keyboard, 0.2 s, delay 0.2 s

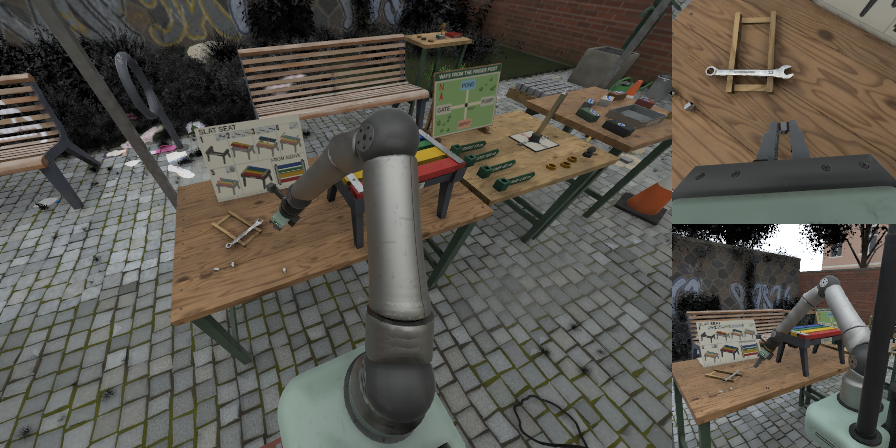R -209 656 584, -47 85 26, 49 0 87, 14. Camera 728, 0 75 67, 100 0 0

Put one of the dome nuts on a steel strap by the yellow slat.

> r19 x14
